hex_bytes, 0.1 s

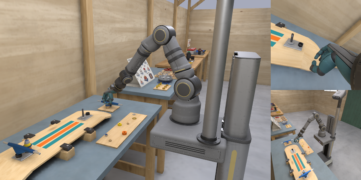R -165 441 1153, -18 97 -17, -69 0 73, 2, tips 15 29 91, 16 50 92, 5 37 62. Base. Camera 559, 0 29 96, 100 -1 0

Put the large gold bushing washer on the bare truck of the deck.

7367997D48277FD769BEB7FF7E17FF7FA818805800800800800800800
